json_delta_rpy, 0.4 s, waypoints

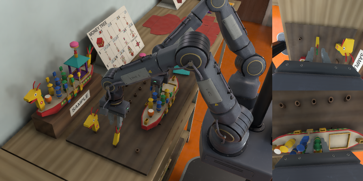R 426 -16 872, 0 0 -100, -1 -100 0, 22. L 487 302 929, 0 0 -100, 100 -1 1, 25. Base. Camera 81 943 1746, 33 -68 -65, -90 -44 0

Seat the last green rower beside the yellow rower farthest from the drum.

{"right": {"position": {"x": 0.1, "y": 0.0, "z": 0.2}, "rotation": {"roll": 0.0, "pitch": 0.1, "yaw": 0.5}, "grip": 0.34}, "base": {"forward": 0.3, "left": 0.1, "turn_left": 0.0}}
